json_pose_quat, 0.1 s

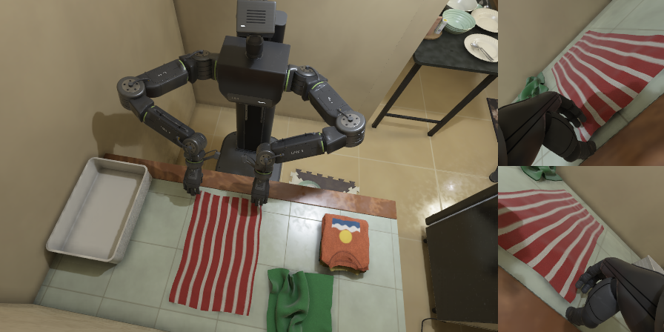R 522 -127 905, -8 0 -100, 100 0 -8, 30, tips 13 18 104, 18 61 106, 3 61 105, -10 61 102, -23 63 92. L 516 101 904, -8 0 -100, -100 0 8, 30, tips 13 -18 104, 18 -61 105, 3 -60 105, -11 -61 102, -23 -63 92. Base. Camera 912 125 1909, -46 -7 -89, -19 98 2
{"right": {"position": [0.522, -0.127, 0.905], "rotation": [0.027, -0.707, -0.706, 0.030], "gripper": 0.030, "thumb": [0.013, 0.018, 0.104], "index": [0.018, 0.061, 0.106], "middle": [0.003, 0.061, 0.105], "ring": [-0.010, 0.061, 0.102], "little": [-0.023, 0.063, 0.092]}, "left": {"position": [0.516, 0.101, 0.904], "rotation": [0.030, 0.708, -0.705, -0.029], "gripper": 0.030, "thumb": [0.013, -0.018, 0.104], "index": [0.018, -0.061, 0.105], "middle": [0.003, -0.060, 0.105], "ring": [-0.011, -0.061, 0.102], "little": [-0.023, -0.063, 0.092]}, "base": [0.000, 0.000, 0.000]}

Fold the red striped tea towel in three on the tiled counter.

{"right": {"position": [0.529, -0.124, 0.911], "rotation": [0.011, -0.707, -0.707, 0.011], "gripper": 0.031, "index": [0.018, 0.061, 0.105], "middle": [0.003, 0.062, 0.105]}, "left": {"position": [0.525, 0.107, 0.911], "rotation": [0.009, 0.709, -0.705, -0.012]}}
